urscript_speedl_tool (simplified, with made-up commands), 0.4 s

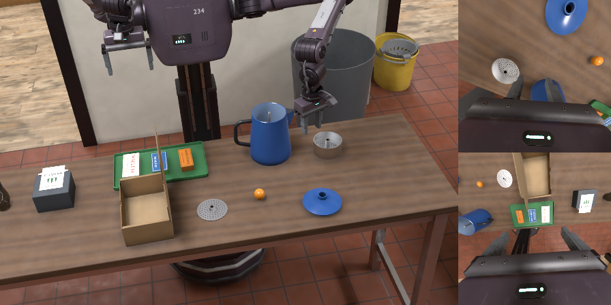R -353 849 1464, 0 100 0, -99 0 -14, 110. L 190 1137 1503, 0 100 0, -85 0 -52, 45. Base. Camera 1310, -5 63 77, 100 7 0

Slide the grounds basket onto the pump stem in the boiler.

right: speedl(in_tool([-0.001, -0.001, 0.000, 0.00, 0.00, 0.00]), a=5)
right: rq_move(0)
left: speedl(in_tool([-0.065, -0.194, 0.114, -0.01, -0.01, -0.04]), a=5)
left: rq_move(151)
set_base([0.000, 0.000, 0.000])
